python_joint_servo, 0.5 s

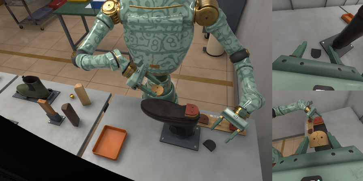R joints 66 27 -60 110 -119 71 -34, 433 55 338, 7 79 -61, 100 -8 1, 62. L joints 1 42 2 89 -105 61 -81, 475 360 110, 61 -58 -55, -69 -72 0, 71. Torso joints 394. Base. Camera 930 153 887, -63 -24 -74, -24 97 -11
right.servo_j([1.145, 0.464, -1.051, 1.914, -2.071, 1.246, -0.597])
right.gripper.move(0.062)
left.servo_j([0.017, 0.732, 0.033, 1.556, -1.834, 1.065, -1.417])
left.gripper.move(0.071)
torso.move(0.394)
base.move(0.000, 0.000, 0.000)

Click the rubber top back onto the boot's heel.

right.gripper.move(0.051)
left.servo_j([0.020, 0.619, -0.012, 1.434, -1.843, 0.942, -1.480])
left.gripper.move(0.074)
